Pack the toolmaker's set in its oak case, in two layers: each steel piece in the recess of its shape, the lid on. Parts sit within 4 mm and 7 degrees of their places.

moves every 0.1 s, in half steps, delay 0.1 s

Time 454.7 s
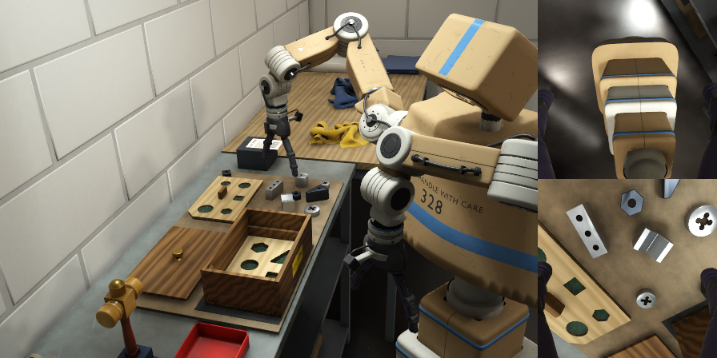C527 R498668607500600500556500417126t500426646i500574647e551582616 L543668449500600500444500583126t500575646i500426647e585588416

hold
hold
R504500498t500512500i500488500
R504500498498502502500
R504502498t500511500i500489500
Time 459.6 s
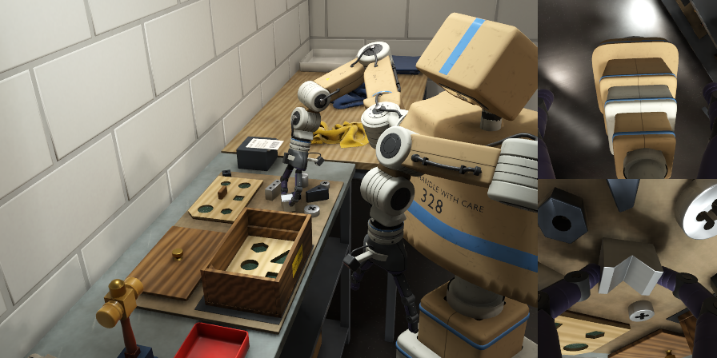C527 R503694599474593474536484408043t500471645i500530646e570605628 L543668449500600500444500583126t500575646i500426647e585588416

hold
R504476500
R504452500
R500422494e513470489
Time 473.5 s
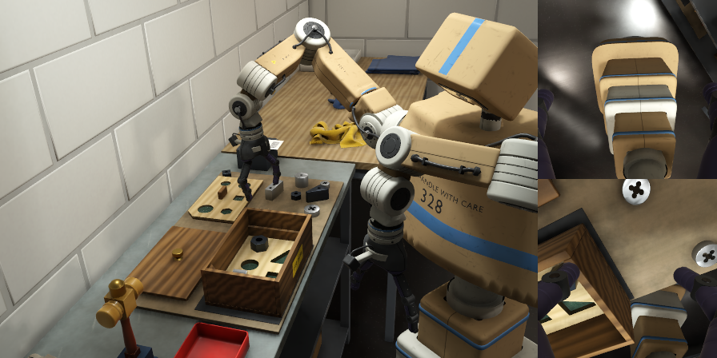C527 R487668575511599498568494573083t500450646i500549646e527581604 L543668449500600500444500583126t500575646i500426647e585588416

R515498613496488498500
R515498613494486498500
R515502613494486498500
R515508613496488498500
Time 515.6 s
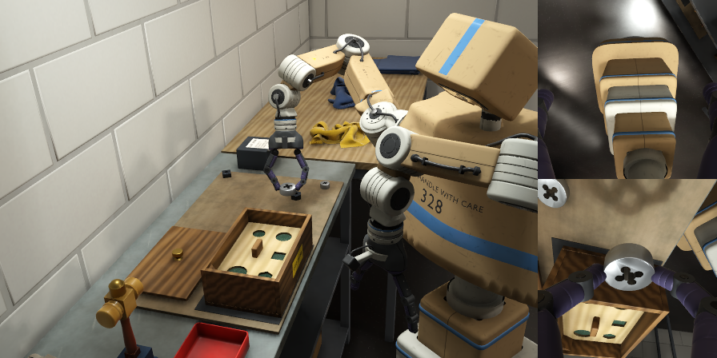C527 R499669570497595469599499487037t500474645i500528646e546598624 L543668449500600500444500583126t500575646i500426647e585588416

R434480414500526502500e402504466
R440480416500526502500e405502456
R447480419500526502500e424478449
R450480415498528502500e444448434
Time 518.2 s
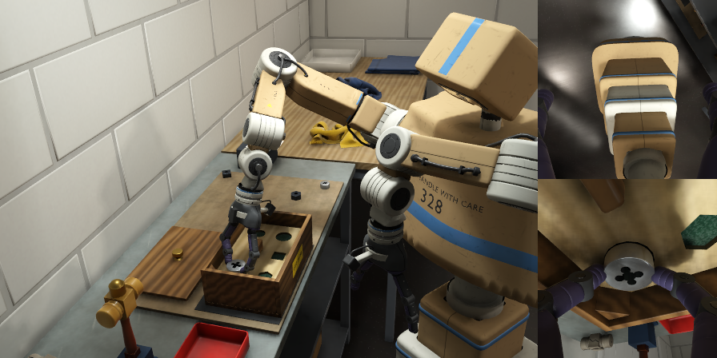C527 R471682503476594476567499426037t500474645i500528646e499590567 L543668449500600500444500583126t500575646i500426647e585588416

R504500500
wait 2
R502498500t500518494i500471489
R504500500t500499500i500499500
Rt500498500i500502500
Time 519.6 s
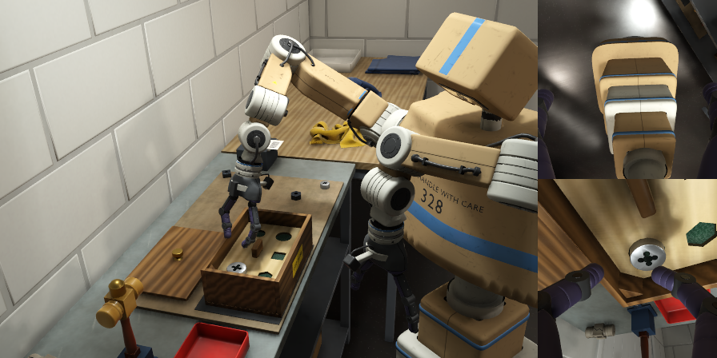C527 R472668515477595477572501430036t500473645i500526646e505585578 L543668449500600500444500583126t500575646i500426647e585588416

R517496607508480497500t500497501i500504501e526538588
R521502607508480497500e530542584
R525504607508480497500e537540580
R527504606508480497500e545536573
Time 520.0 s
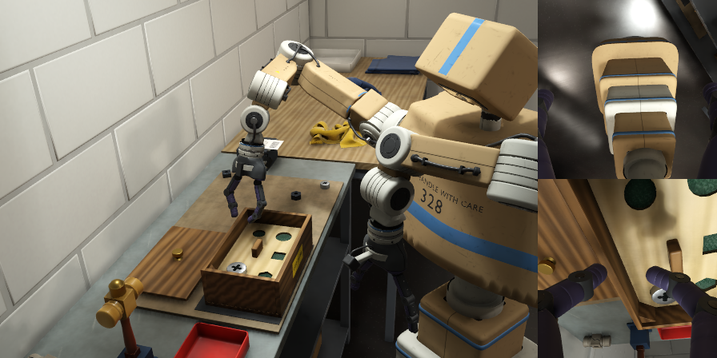C527 R476668540482596478582502443038t500472646i500527646e514595603 L543668449500600500444500583126t500575646i500426647e585588416

R529504602508482497500e546538565
R530504594508484497500e544542557
R530502584506484498500e541536545
R532502584508484499500e557500538
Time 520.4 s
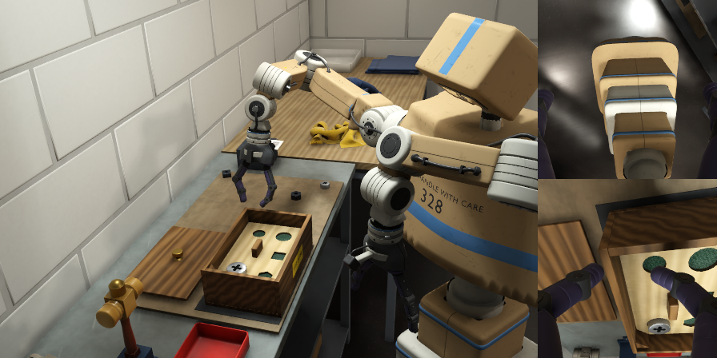C527 R482669560487597479589502454040t500471646i500528646e523605616 L543668449500600500444500583126t500575646i500426647e585588416

R538504592508482497500e584454535
R545504601506482498500e602432523
R547502601504482498500e593446516
R549502599504482498500
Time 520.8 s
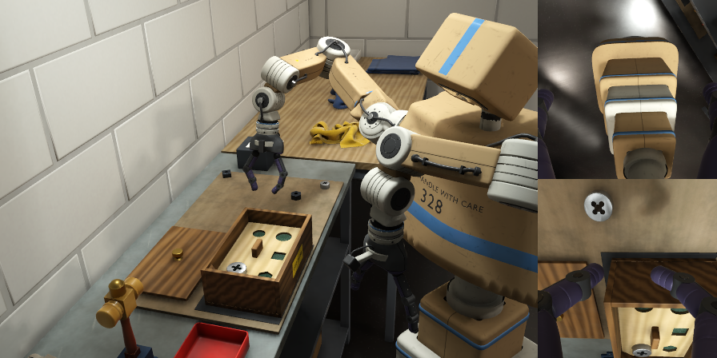C527 R490670580491598480594502467040t500471646i500528647e543595622 L543668449500600500444500583126t500575646i500426647e585588416

R548504595504482498500
R550506595506482498500
R554508593506480498500
R556518589504482498500
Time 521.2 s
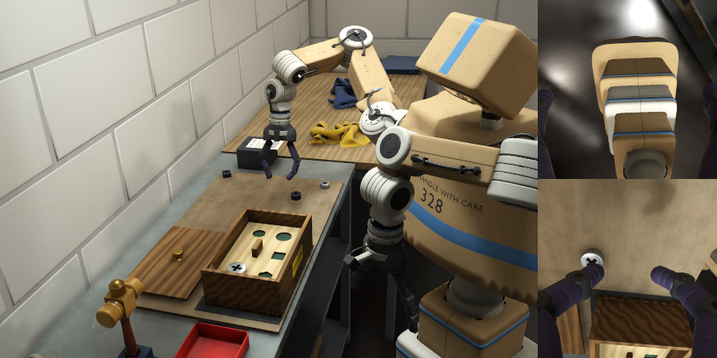C527 R499672597494598481597502478040t500471646i500528647e554592623 L543668449500600500444500583126t500575646i500426647e585588416

R553532581504484498500e533514508
R542542563504486498500
R526544536
R513532515502496500500
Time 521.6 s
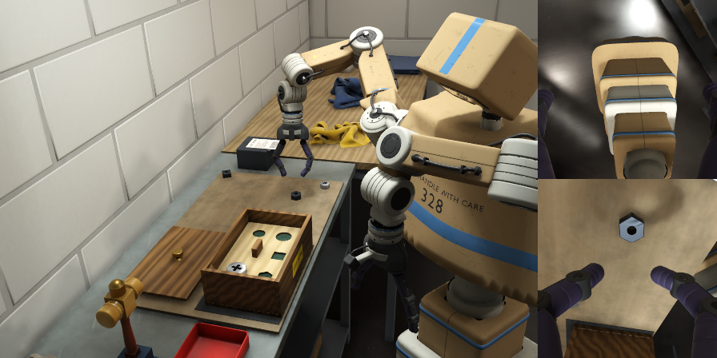C527 R509681613498598482599500488040t500471646i500528647e563594625 L543668449500600500444500583126t500575646i500426647e585588416

R504514502
hold
hold
hold
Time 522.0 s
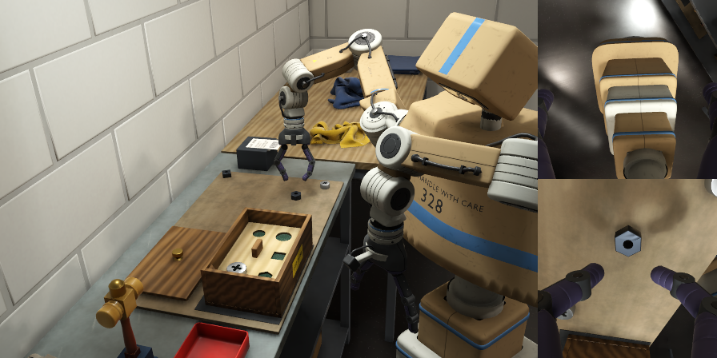C527 R509683614498598483599501489040t500471646i500528647e563595625 L543668449500600500444500583126t500575646i500426647e585588416

R504512500
R504530500
R502546500
R502554500
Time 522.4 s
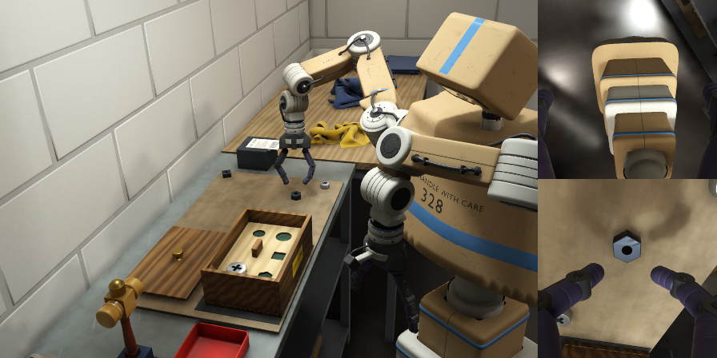C527 R509689614498598482599500489040t500471646i500528647e562598626 L543668449500600500444500583126t500575646i500426647e585588416

R502546498
R502528498t500506500i500494500
R504514500t500512500i500488500
R502504500i500488500
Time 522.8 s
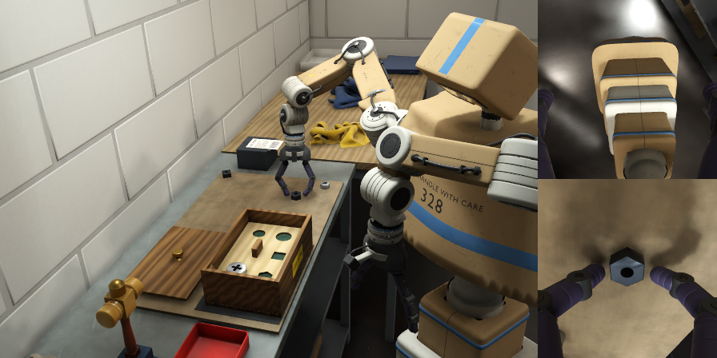C527 R509696614498598483599500489036t500474646i500526647e560601627 L543668449500600500444500583126t500575646i500426647e585588416

Rt500504498i500494498
Rt500515493i500476489
Rt500527485i500459476
Rt500533481i500454470
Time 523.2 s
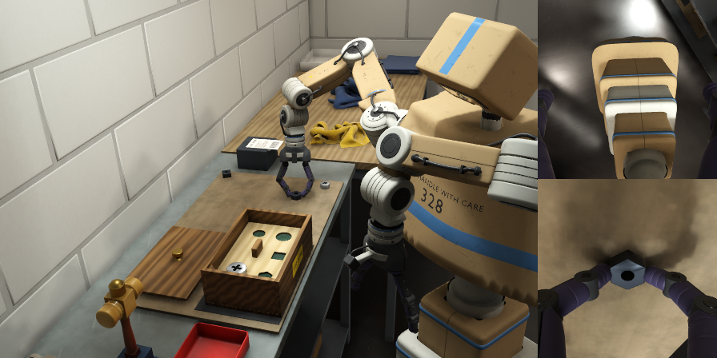C527 R509697614498598483599500489024t500480645i500520646e559601627 L543668449500600500444500583126t500575646i500426647e585588416

Rt500532482i500456471
Rt500533482i500454470
R504494500t500532483
R504478500
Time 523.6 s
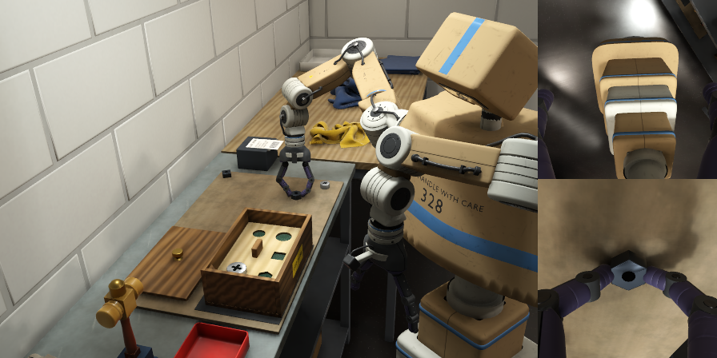C527 R509697614498598483599501489023t500481644i500521646e560601627 L543668449500600500444500583126t500575646i500426647e585588416

R502458498
R500432494
R497412484500498498500
R487410459500492498500
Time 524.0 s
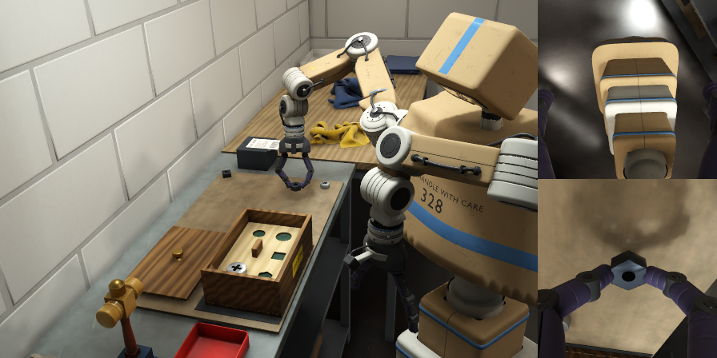C527 R509684612498599483599500490023t500481644i500521646e562595625 L543668449500600500444500583126t500575646i500426647e585588416

R478424433500486500500e473478488
R470444414500480500500e455486489
R468462404500478500500e441478482
R467474396500478500500e430480479
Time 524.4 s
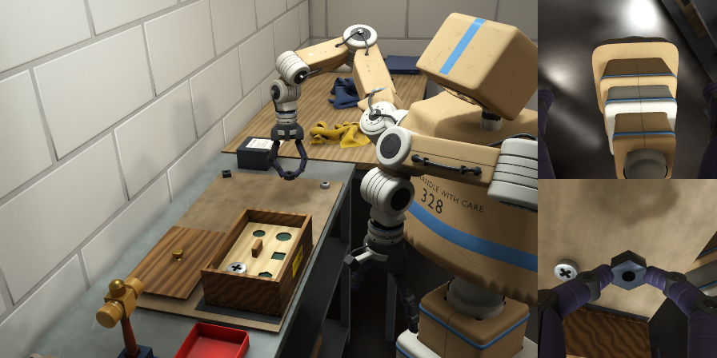C527 R502672596500599484600500503023t500481644i500521646e554590622 L543668449500600500444500583126t500575646i500426647e585588416

R471482396500480500500
R473484392498478500500
R473482394498478500500e418496465
R475482393498478502500e421484451
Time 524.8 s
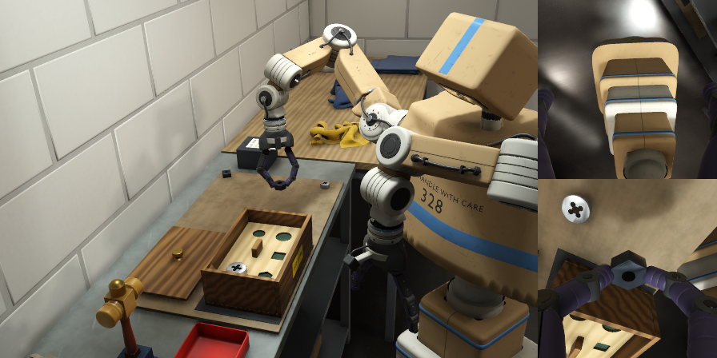C527 R496669574503599485598499518023t500481644i500521646e538588616 L543668449500600500444500583126t500575646i500426647e585588416

R477482393498478502500e426476441
R479480391498478502500
R481482391498478500500
R483482389498476500500
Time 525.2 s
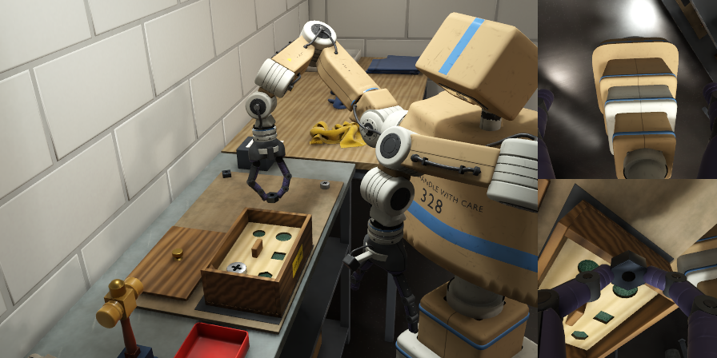C527 R491666552506599486594499533023t500481644i500521646e524582602 L543668449500600500444500583126t500575646i500426647e585588416

R485482389498476500500
R487480389496476502500
R489480389496478502500e458490413
R491482388496478500500e454508415
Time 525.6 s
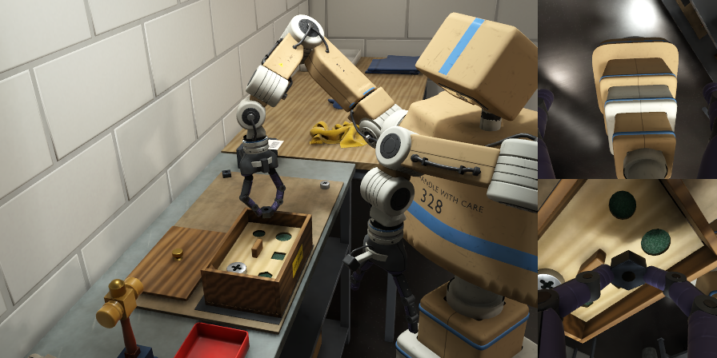C527 R488663529508599487587499549023t500481644i500521646e515576583 L543668449500600500444500583126t500575646i500426647e585588416

R493484388498476500500e452518411
R497494390498476500500e454524409
R501510394496478500500e458532409
R502540412496482500500e455552425
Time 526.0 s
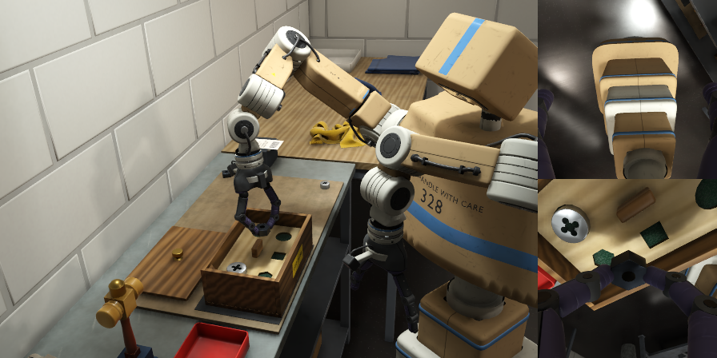C527 R487663506511599488578499563023t500481644i500521646e505580564 L543668449500600500444500583126t500575646i500426647e585588416

R502564438496488502500e452572447
R502566468498494502500e462566470
R501550490e477544487
R502524500
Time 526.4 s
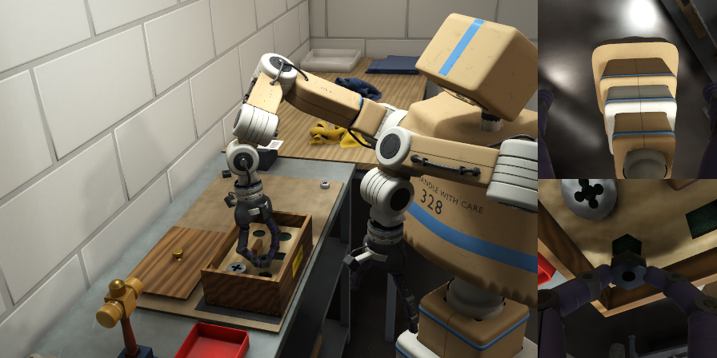C527 R487676497512599488574499567023t500481644i500521646e498592557 L543668449500600500444500583126t500575646i500426647e585588416

hold
hold
hold
hold
hold
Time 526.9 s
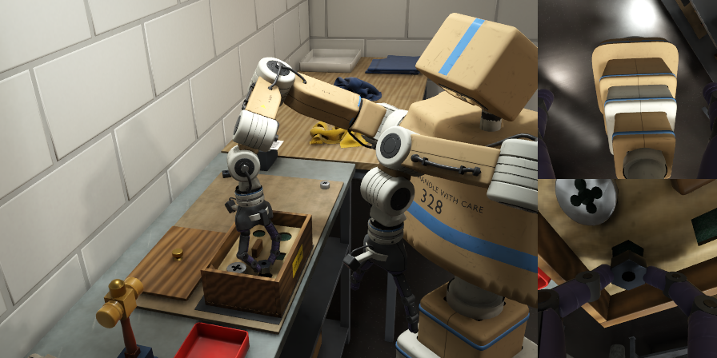C527 R487677498511599487574500567023t500481644i500521646e498593557 L543668449500600500444500583126t500575646i500426647e585588416

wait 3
R502508500500502500500
R502518500500504500500
R502522500
R502518500
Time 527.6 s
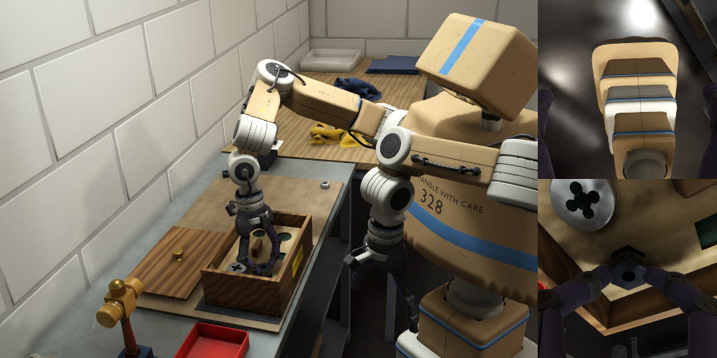C527 R487680498511599487576500566023t500481644i500521646e497594557 L543668449500600500444500583126t500575646i500426647e585588416

R504510500
hold
hold
hold
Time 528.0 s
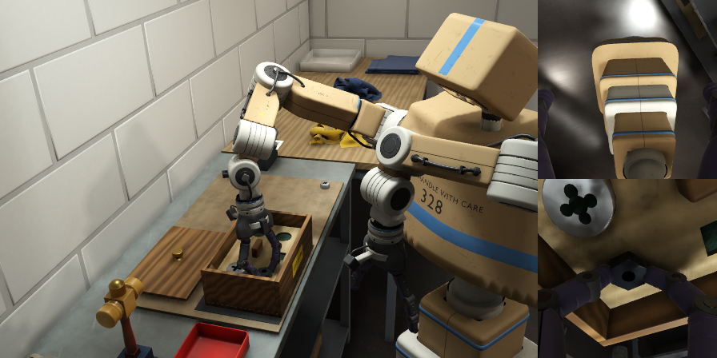C527 R487682497511598487576500565023t500481644i500521645e496595557 L543668449500600500444500583126t500575646i500426647e585588416

R502498500t500517493i500473488
Rt500499500i500499500
R502500500t500498500i500502500
R502496500t500498500
R502478502
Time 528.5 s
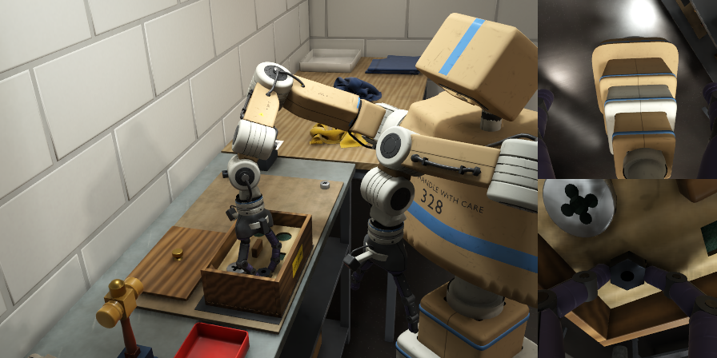C527 R487682497512599487576500565028t500478645i500522646e496595556 L543668449500600500444500583126t500575646i500426647e585588416

R502456506502502502500
R500436528504504502500i500501500
R494428555506506502500t500496501i500504501
R485440583510508501500t500495501
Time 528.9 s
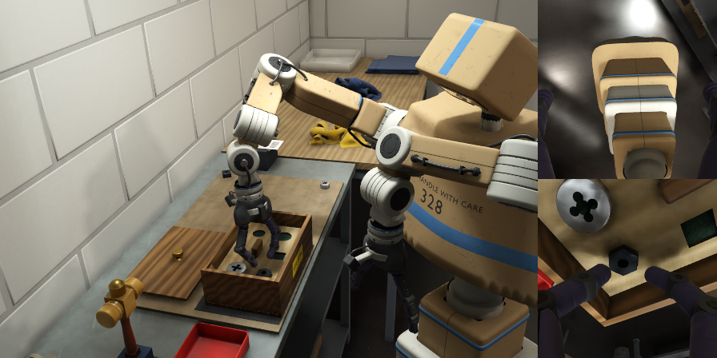C527 R486671503510599489577499563030t500477645i500524646e500589561 L543668449500600500444500583126t500575646i500426647e585588416

R481466599514508503500
R479486608516510503500i500502500
R479496612516510503500t500499500e519484545
R479500614516510505500i500501500e523480543
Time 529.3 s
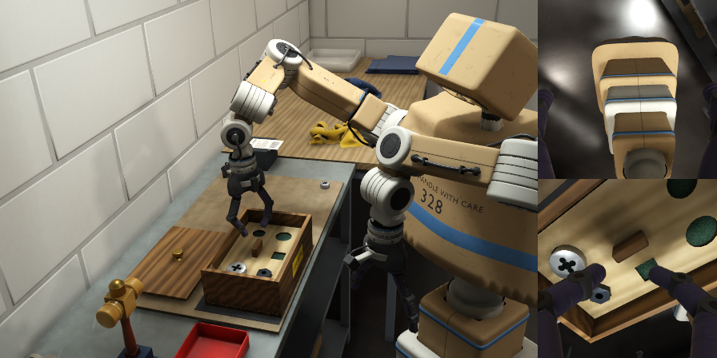C527 R481667522508600497581495558037t500473646i500527646e503586570 L543668449500600500444500583126t500575646i500426647e585588416

R481500611516510505500e524480536
R481502613516510505500e522486537
R479502610514510505500e522486529
R479502612514510505500e520490529
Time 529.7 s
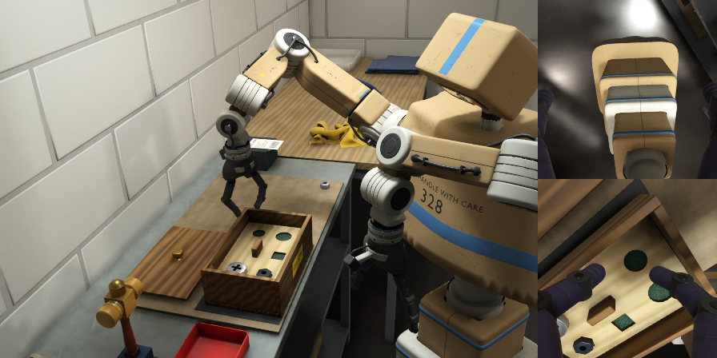C527 R476668549505600507586492551038t500473646i500527646e509582582 L543668449500600500444500583126t500575646i500426647e585588416

R479500614516510507500e522488523
R479500614516510507500e517494521
R479500610516510507500e515494515
R479500612516510507500e511494513
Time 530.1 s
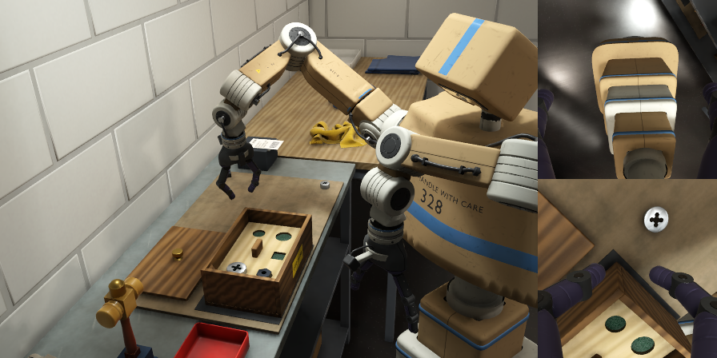C527 R471669573502599517590491543038t500473646i500527646e514580588 L543668449500600500444500583126t500575646i500426647e585588416

R477500612516510507500e509500515
R477500614515510509500e505508518
R479500612515510509500e503512518
R479500612517510509500e499514516
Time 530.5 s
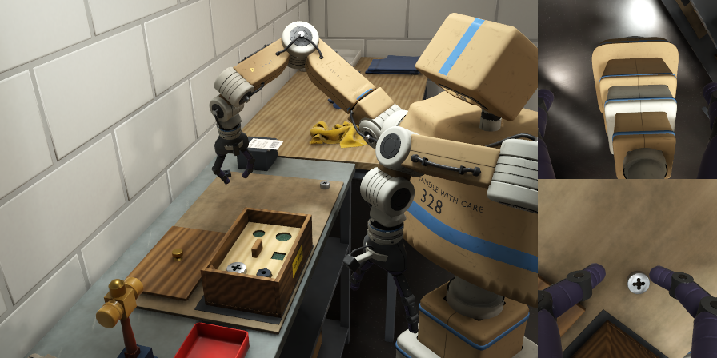C527 R466669596499597526593492536038t500473646i500527646e516581593 L543668449500600500444500583126t500575646i500426647e585588416

R479500612517508509500
R479500612515508509500
R477500614515510509500
R477500614515510509500
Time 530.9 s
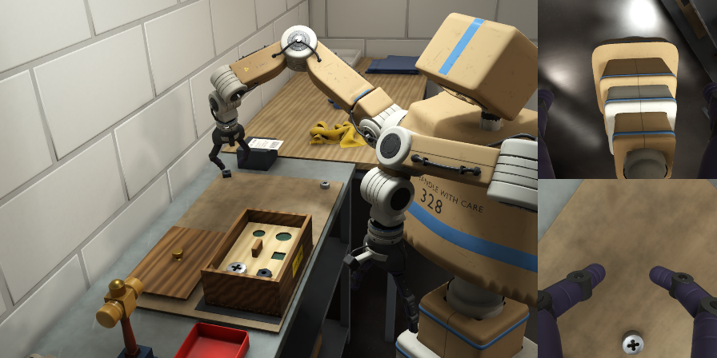C527 R461670620496594535596494528038t500473646i500527646e516585597 L543668449500600500444500583126t500575646i500426647e585588416

R477500612517508509500
R479504612517508511500
R481510609515508511500
R481528603513508509500
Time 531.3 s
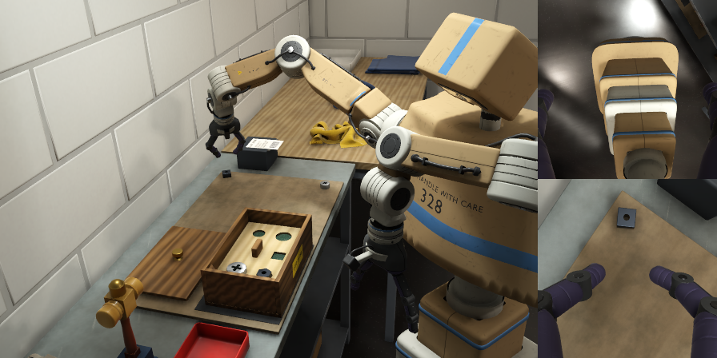C527 R456672643493590544598497522038t500473646i500527646e512592599 L543668449500600500444500583126t500575646i500426647e585588415

R482544589513508509500
R490548559
R496544530506502506500
R501524510
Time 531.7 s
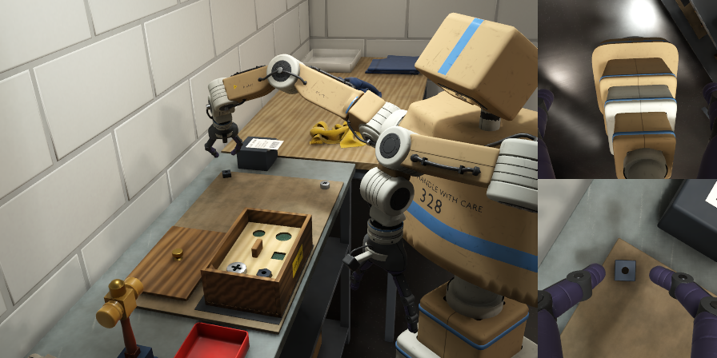C527 R453682657492587549598499518038t500473646i500527646e508602600 L543668449500600500444500583126t500575646i500426647e585588415

hold
hold
R504496500
R504500500
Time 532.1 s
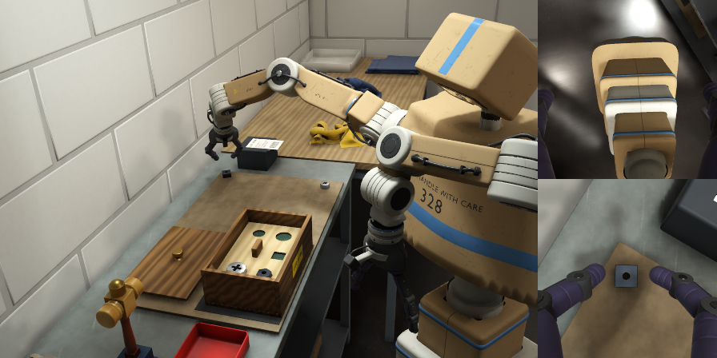C527 R453683657491587549598500518038t500473646i500527646e508603601 L543668449500600500444500583126t500575646i500426647e585588415

R504512498
R504526496
R506542498
R506552500
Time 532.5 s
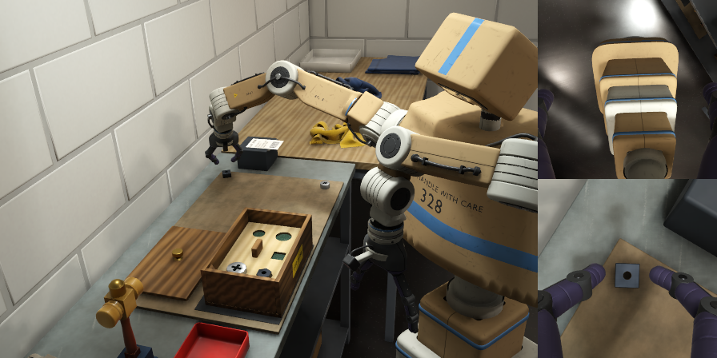C527 R453689657491586549598500518038t500473646i500527646e507606601 L543668449500600500444500583126t500575646i500426647e585588415

R506544500
R506528498t500505500i500494500
R506514498t500511500i500488500
R504504498t500511500
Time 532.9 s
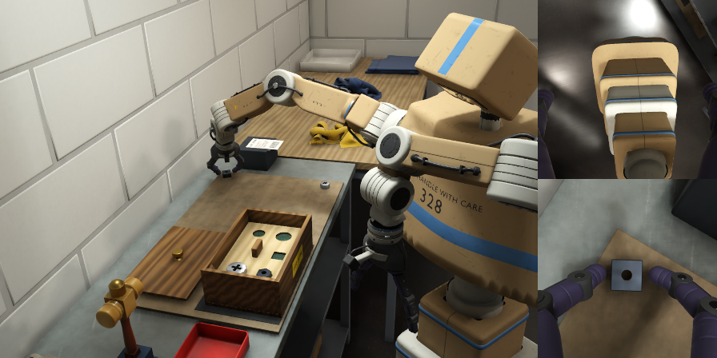C527 R453697657491586550598500518030t500477646i500523647e506611601 L543668449500600500444500583126t500575646i500426647e585588415

Rt500503499i500494498
Rt500512495i500479491
Rt500525487i500462478
Rt500533482i500455470
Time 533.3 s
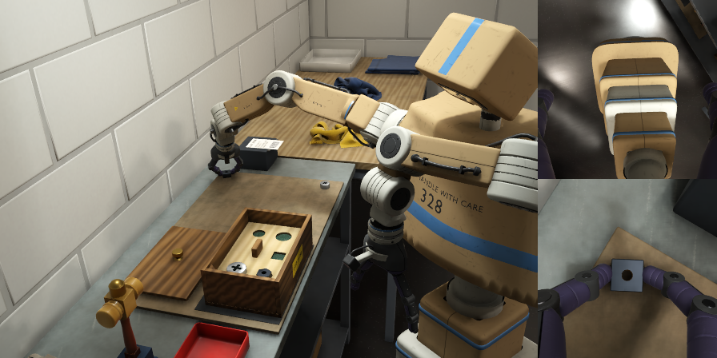C527 R453697657491586549598500518022t500480645i500519646e506611601 L543668449500600500444500583126t500575646i500426647e585588416

Rt500532482i500456471
Rt500533482i500455471
Ri500455470
hold
R506492498
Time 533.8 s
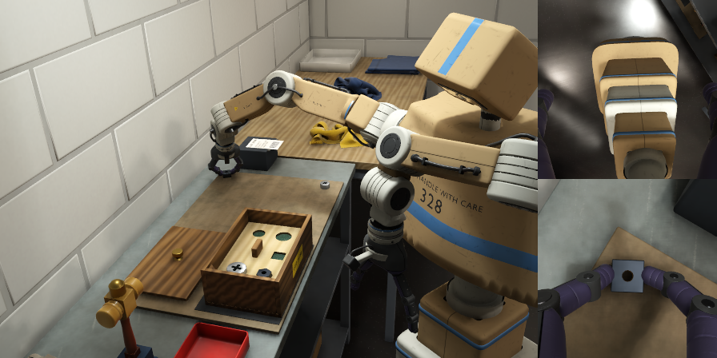C527 R453697657491586549598500518021t500481645i500519645e506611601 L543668449500600500444500583126t500575646i500426647e585588415

hold
hold
R506494500
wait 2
R506476496
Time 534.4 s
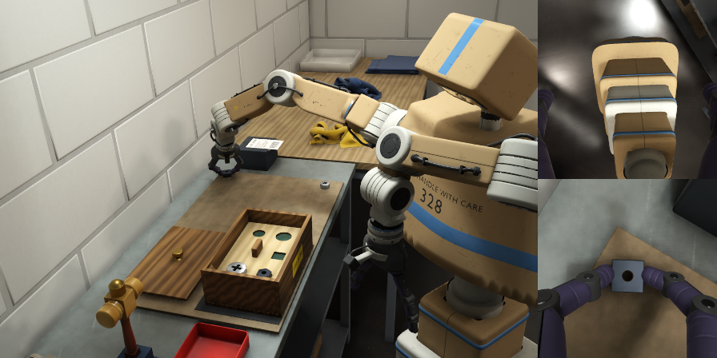C527 R453697657491586549598500518021t500481645i500519645e506611601 L543668449500600500444500583126t500575646i500426647e585588415

R509454487498504500500
R515440461492514505500
R524438434488526505500
R529448418486534505500
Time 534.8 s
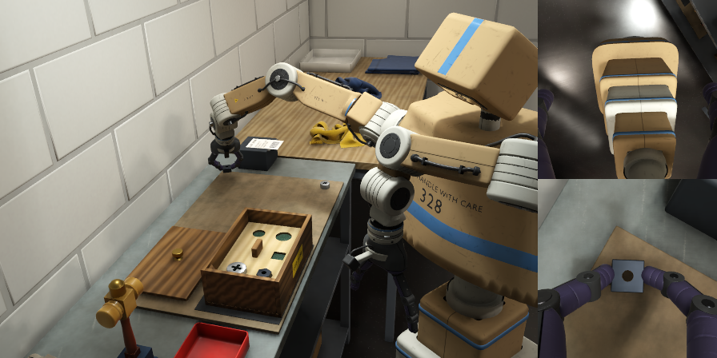C527 R455689651492588547599503511021t500481645i500519645e509602601 L543668449500600500444500583126t500575646i500426647e585588415

R530462410486536505500
R532472408486538505500
R530474408486538505500
R532478408486540503500e494472472
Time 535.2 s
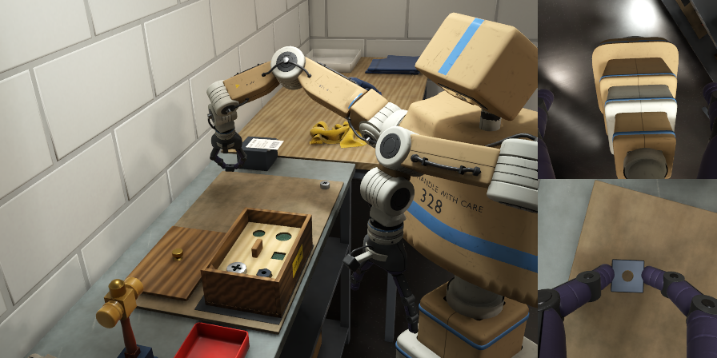C527 R460682633500592540599507485021t500481645i500519645e511595600 L543668449500600500444500583126t500575646i500426647e585588416

R530478408488540501500e492468462
R532478406488540501500e489468461
R530480408488540501500e494470462
R530480408490540499500e493474460
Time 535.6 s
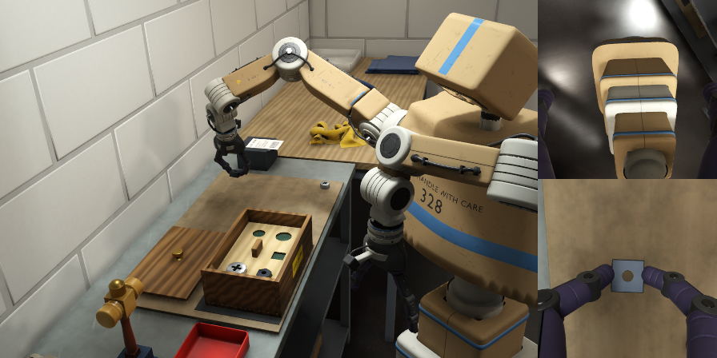C527 R465678616507594532592507461021t500481645i500519645e511589595 L543668449500600500444500583126t500575646i500426647e585588416

R530480406490540499500e492482466
R530480406492542497500e492484466
R532480406492542497500e492484466
R532480408492540495500e492488468
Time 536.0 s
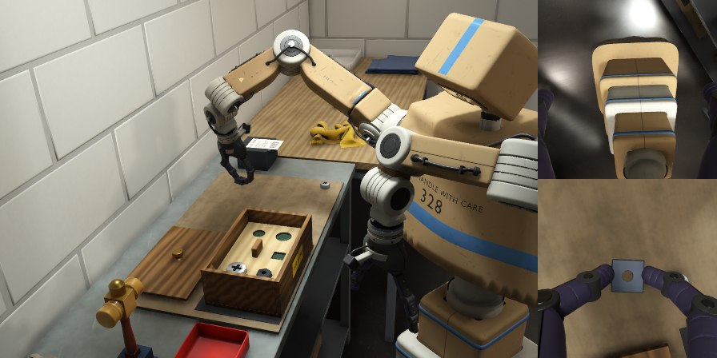C527 R472674595516596523575503433021t500481645i500519645e511583587 L543668449500600500444500583126t500575646i500426647e585588416

R530480408494540494500
R530480408494542494500
R530480406496540494500e492492468
R530480406495540492500e492492464
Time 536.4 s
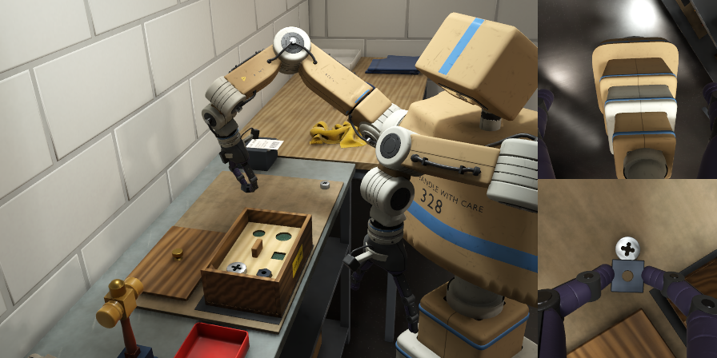C527 R477670576524596513553499415021t500481645i500519645e510581583 L543668449500600500444500583126t500575646i500426647e585588416

R530480406495540490500
R530480406497542490500
R530480406497540488500
R532480406499540488500
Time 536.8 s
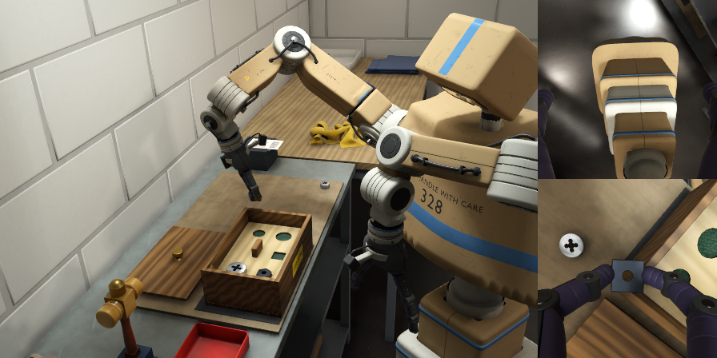C527 R483666556532595504526496404021t500481645i500519645e508580577 L543668449500600500444500583126t500575646i500426647e585588416

R532482408499540488500
R532482406499540486500
R530484408501538486500
R530492406503540484500
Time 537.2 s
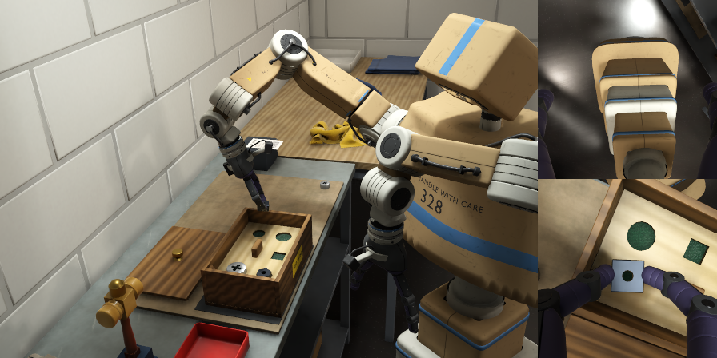C527 R488663537540592495499495400021t500481645i500519645e505582572 L543668449500600500444500583126t500575646i500426647e585588416

R530506410503538484500
R527534420501534486500
R522560434501526488500
R515564461499516492500
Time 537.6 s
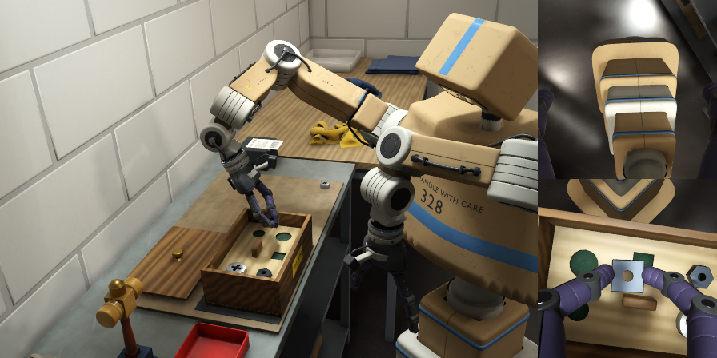C527 R493666521546588488476499403021t500481645i500519645e501588569 L543668449500600500444500583126t500575646i500426647e585588416

R509554485
R504530498
hold
hold
